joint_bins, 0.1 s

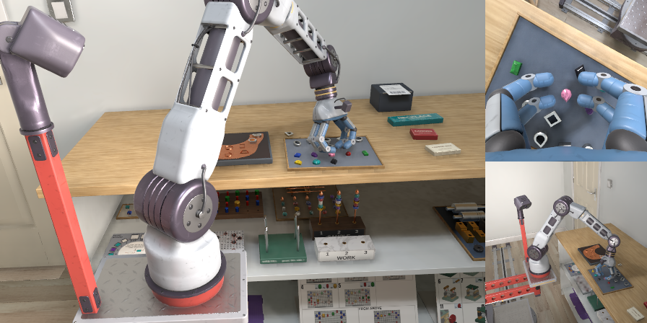R joints 40 26 101 -20 62 -147, 664 -392 27, -30 -15 -94, -47 88 0, 31, tips 18 -23 130, 18 24 130, -18 24 131, -18 -24 131. Torso joints 216. Base. Camera -352 -149 518, 89 2 -45, -1 -100 -5

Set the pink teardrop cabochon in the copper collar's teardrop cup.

128 128 128 128 128 128 63 128 128 128 128 128 128 128 128 128 128 128 128 128 128 128 128
